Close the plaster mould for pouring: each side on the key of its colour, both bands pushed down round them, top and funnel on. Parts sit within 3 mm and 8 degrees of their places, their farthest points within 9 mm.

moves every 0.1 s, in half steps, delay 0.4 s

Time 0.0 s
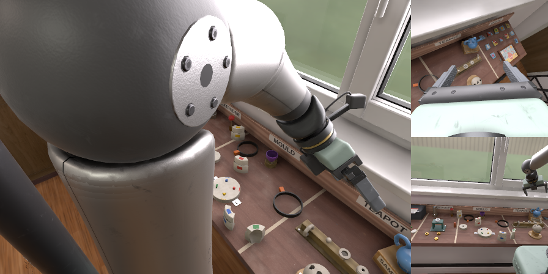C540 R566602326562573472506460409110e488512277

hold
B500502500
B500506500
B500512500
B500518500
B501524500
B501530500
B500536500
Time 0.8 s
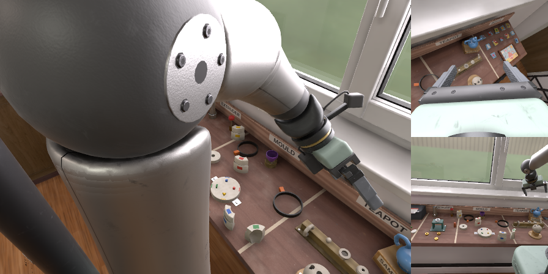C540 R565602328562574472506460409110e486512279

B500540500
B501545499
B501549499
B500554500
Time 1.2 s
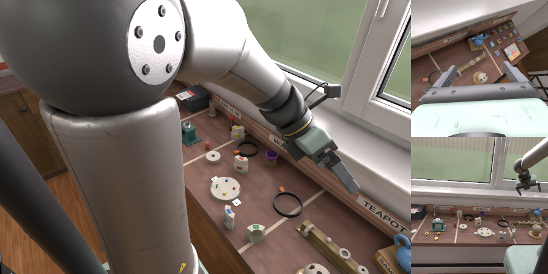C540 R559602337562574472506460409110e482512287

B501558500
B501561500
B500563500
B501566499
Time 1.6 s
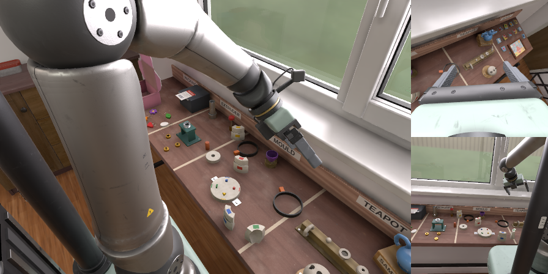C540 R545601357562574472506460408110e467512308

B501568499
B500570500
B501571500
B501571499
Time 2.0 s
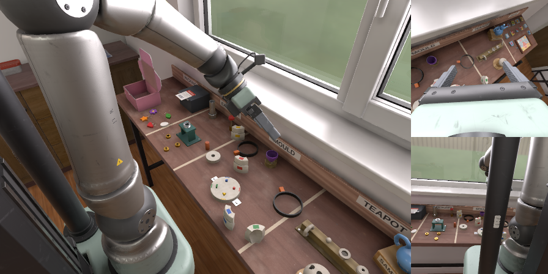C540 R530601380562573472505460408110e451512332

B500571499
B501570500
B501569500
B500568500
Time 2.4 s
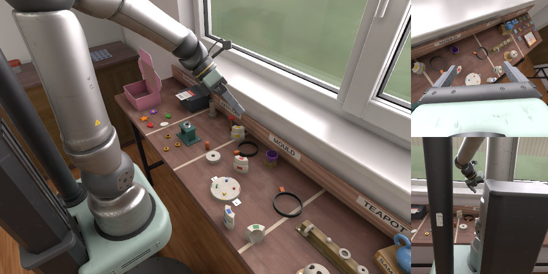C540 R512602407561574471505460409110e434512359

B500566500
B501563499
B501560499
B500557500
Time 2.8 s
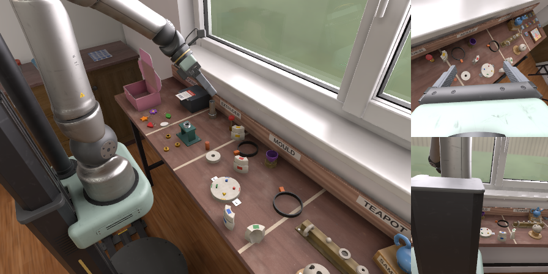C540 R494601433562573471505460408110e416512384

B500554500
B500549500
B501544500
B501539500
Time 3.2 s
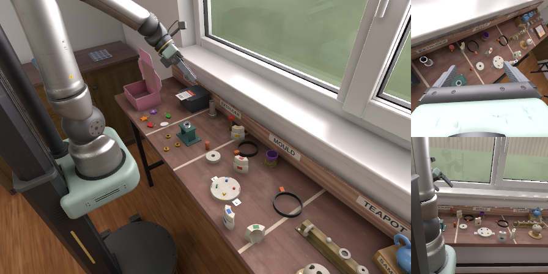C540 R479601455561573471505460409110e401512407

B500535499
B500529499
B500523500
B500518500
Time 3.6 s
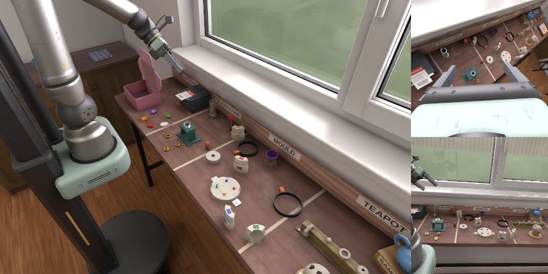C540 R468602473561573471505460409110e390512424

B500512500
B500506500
hold
hold
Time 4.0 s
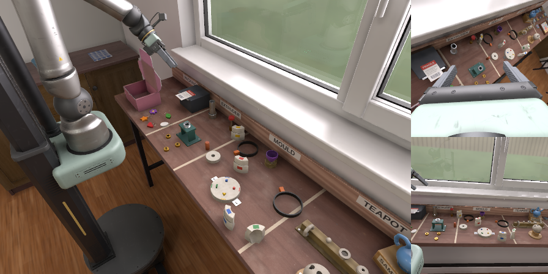C540 R462601481561573471505460408110e384512433

hold
hold
R501502496500502500460
R512510472502508501460
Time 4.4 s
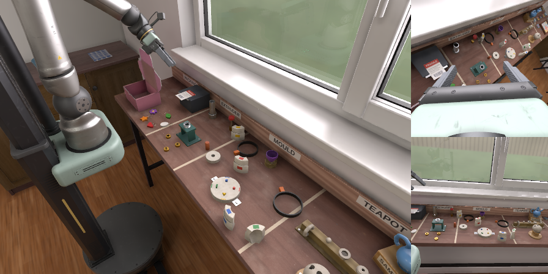C540 R461602483561573471505460408110e383512435

R525520445504516501474
R534528422506524500500
R538532409508530500500
R541534404509532498500
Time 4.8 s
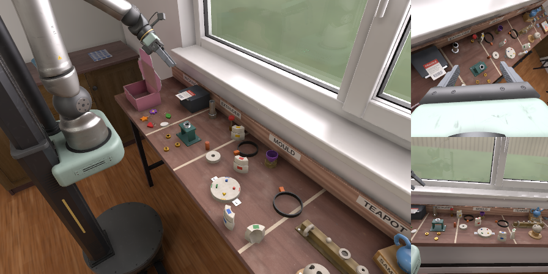C540 R463602480560574470502460408070e383512434

R541536404507532498500
R541536406507530498500
R541534404507530498500
R541534404507532498500
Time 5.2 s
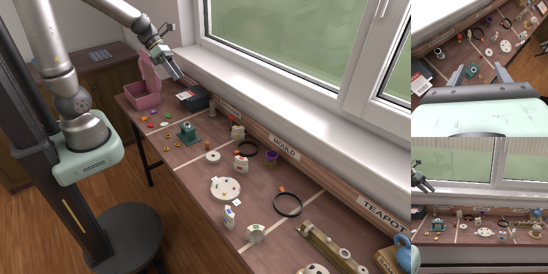C540 R470608463554576463485465407069e384512434

R543534406507532496500
R541534406507530496500
R541532406507530496500
R541534406506530495500
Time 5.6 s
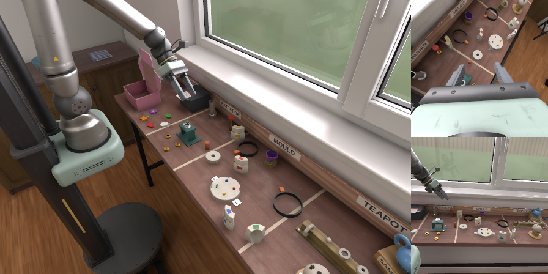C540 R480617439544578454460472413069e392513438

R543534406506530495500
R543534406506530495500
R541534406506532493500
R541534406504532493500
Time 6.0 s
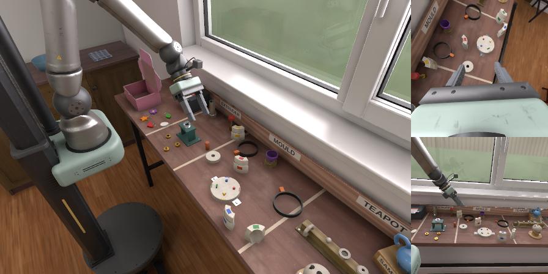C540 R490625418534579449439478424069e405515443

R542534408504530493500
R542534408504530493500
R541534406504530493500
R541534406504530493500
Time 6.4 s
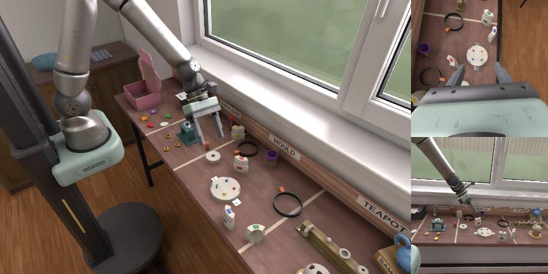C540 R498632399526580446423483438069e418520445

R541534406502530492500
R542534408502530492500
R542534408502530492500
R540534408502530492500
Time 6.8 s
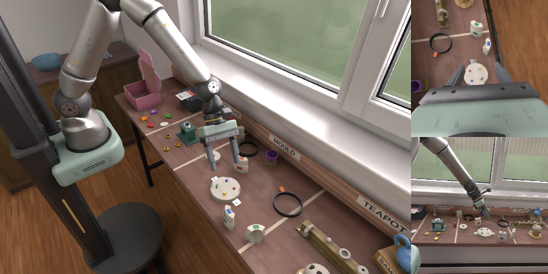C540 R509641375515581444409490460069e440532437

R540532410502530492500
R536528421500526492500
R529522438500520494500
R516512467499510496500
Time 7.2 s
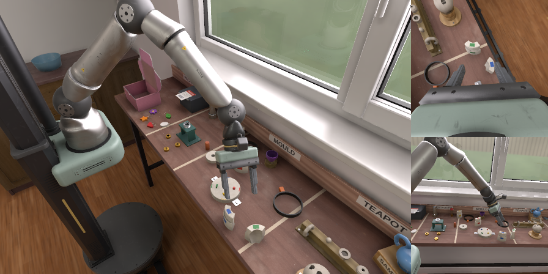C540 R518649354506582443402495483069e453545425

hold
hold
R500500500500500500500
R500500500
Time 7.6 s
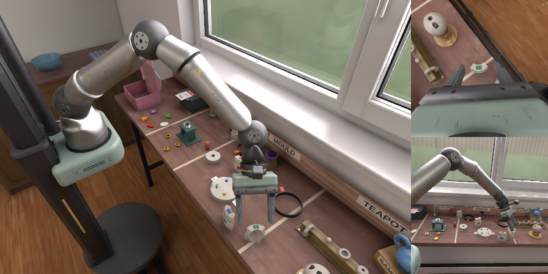C540 R524654341501582443400500499069e460557416

R500502500
R501518502500498500500e508510507
R502536501500496500500e513518506
R500546500500496500500e514524502
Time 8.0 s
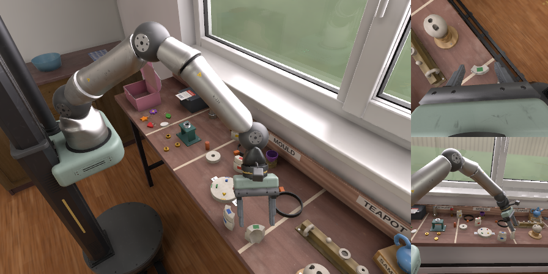C540 R524654341501582443400500499069e460556416

R498544499
R499544502
R502538501
R500526500
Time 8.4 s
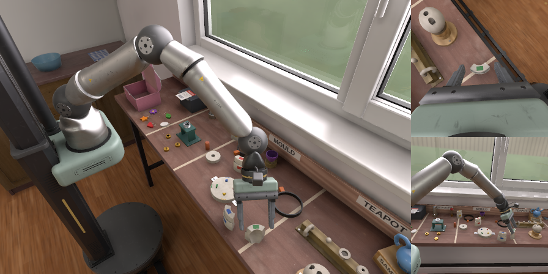C540 R524660341502582443400500496069e463560417

R500512500
R500506500
hold
hold
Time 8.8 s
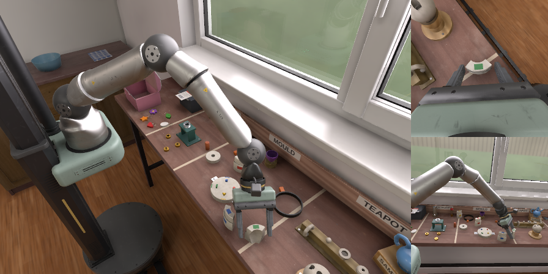C540 R524668341502582443400500496069e465565417

R500500500500500500460
R500500500500500500460
R500500500500500500460
R500500500500500500490
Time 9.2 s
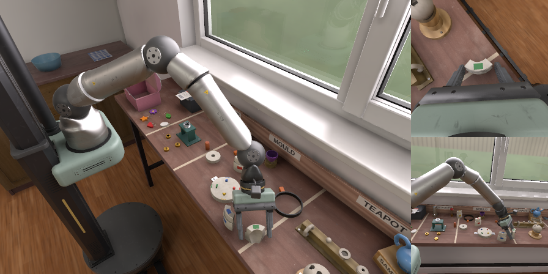C540 R524669341502582443400500496069e465566417

R500496500500498500490
R502476501500490500490
R503454503500480500500
R497444510500472500500
R493446517500466500500
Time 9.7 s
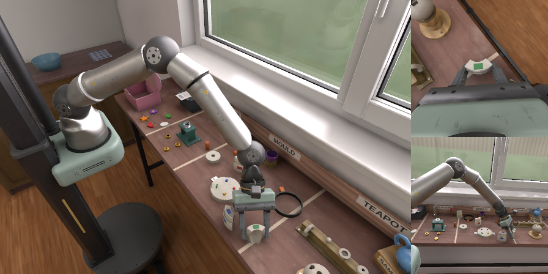C540 R524669341502582443400500496054e465565417

R485454529500464500500
R479464542500464500500
R475474549502464501500
R472480550502466501500
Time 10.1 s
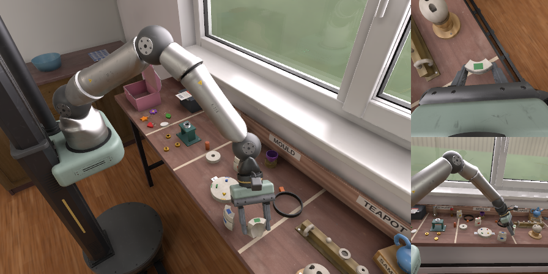C540 R524661342510582443402500482054e461557417

R472486552500466500500
R471492554500464500500
R469496553500464500500
R469498553500464500500
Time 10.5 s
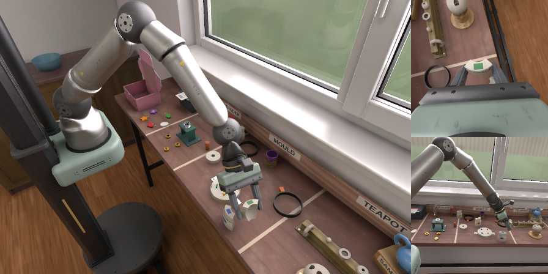C540 R519652352528582450412500452054e449541420

R471502556500464500500
R469504555502466501500
R469508555502466501500
R469512553500464500500
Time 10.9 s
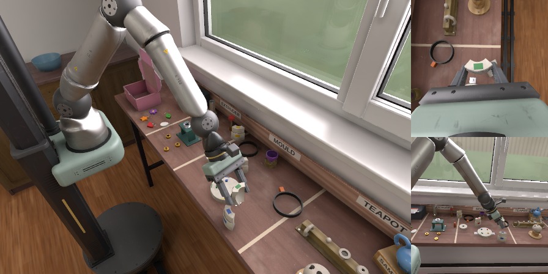C540 R513650364541582459429500430054e442534426

R471518554500464500500e494496513
R472524550500464500500e500500506
R481534536500466500500
R489542522500470500500
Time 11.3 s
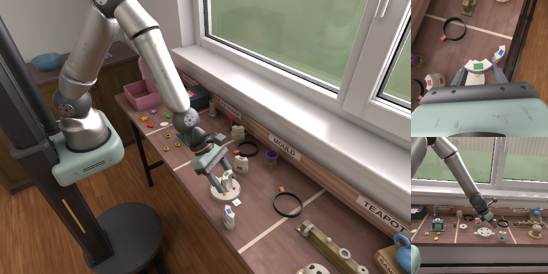C540 R506651376550582472450501413054e438531431

R493528508500482500500
hold
hold
R502500501
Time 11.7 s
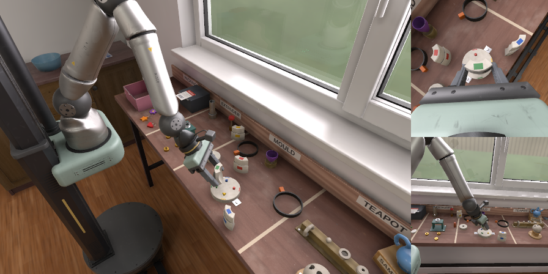C540 R501658386556582486475500403054e441533432

R502502501
R502510501
R502516499499498502500
R502514499
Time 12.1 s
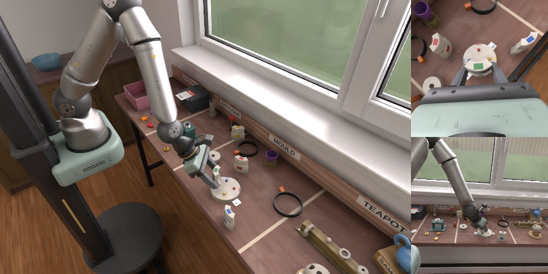C540 R500660386557582489480500402054e442534432

R502510499
R502510499
R500510500
R500510500
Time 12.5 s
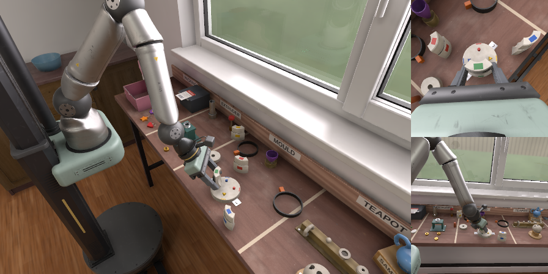C540 R501663386556582489481500402054e445536432

R500510500
hold
hold
R500504500500500500516
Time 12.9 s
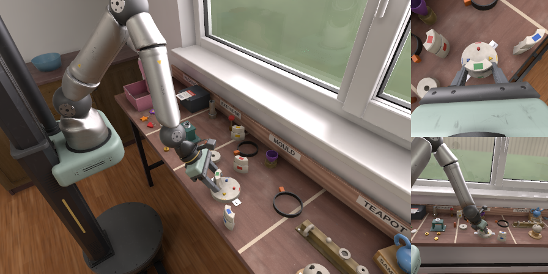C540 R501665386556582489481500402054e447538432

hold
hold
hold
R500486500
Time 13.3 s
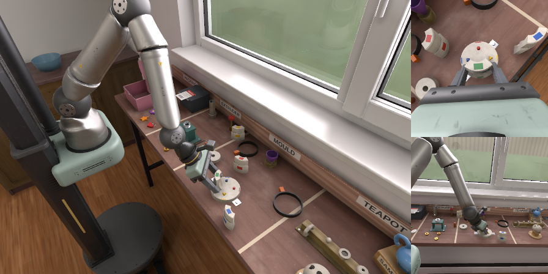C540 R501665386557582489481500402063e447539432

R502460501501500498500
R503434503500500494500
R505416510498502491500
R512416529497500491463
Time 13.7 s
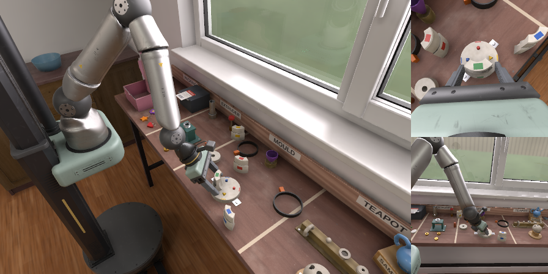C540 R501665386556582489481500402070e447538432

R521430554497500491500
R528454575499500489500
R533476585499500489500
R536492590497502489500
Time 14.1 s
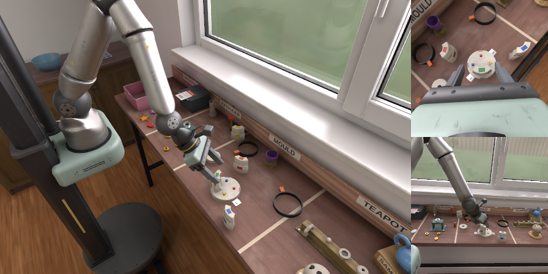C540 R502650388560579488480500402069e436530432

R535500592497502489500
R533506591497500491500
R534512589498500491500
R533516591499500489500
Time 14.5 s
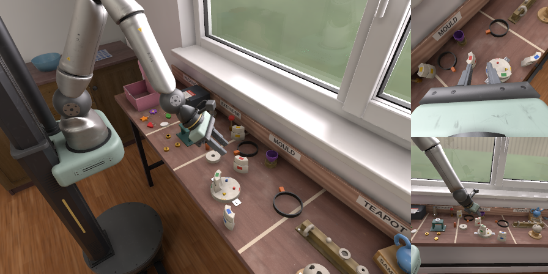C540 R509641408567573487480500402033e427525446

R534520589497500489500e505544589
R534522589497500489500
R532524587497500489500
R528524580499500489500
